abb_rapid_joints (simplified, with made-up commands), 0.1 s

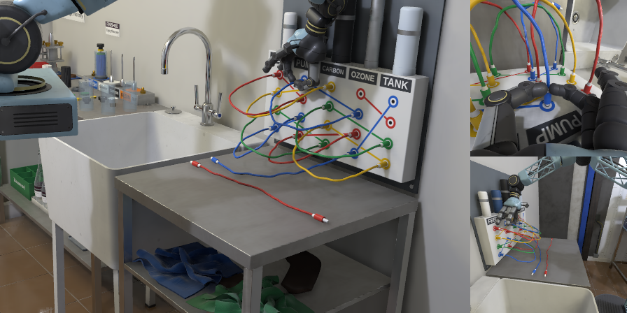R joints 8 54 30 70 1 59 -96, 864 230 1104, -7 41 -91, -26 87 41, 1, tips 0 -14 158, 30 94 176, 0 10 160, -30 95 176. Torso joints 633. Base. Camera -33 -1335 1436, 40 87 -30, 91 -40 5
MoveAbsJ [7.9,54.1,29.6,70.2,1.3,59.0,-96.2], v10, fine, tool0;
g_MoveTo 0.7;
Set_thumb [0.0,-13.9,158.1];
Set_index [30.3,94.3,176.4];
Set_middle [0.0,10.0,160.1];
Set_ring [-30.3,94.7,176.3];
Set_torso [632.5];
Set_base [0.0,0.0,0.0];

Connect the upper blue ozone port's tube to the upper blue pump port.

MoveAbsJ [7.1,53.9,28.9,69.8,0.5,58.8,-95.5], v40, fine, tool0;
g_MoveTo 0.0;
Set_thumb [0.0,4.1,146.1];
Set_index [30.3,93.5,176.4];
Set_middle [0.0,-17.0,140.1];
Set_ring [-30.3,93.8,176.3];
Set_base [0.1,0.0,0.0];
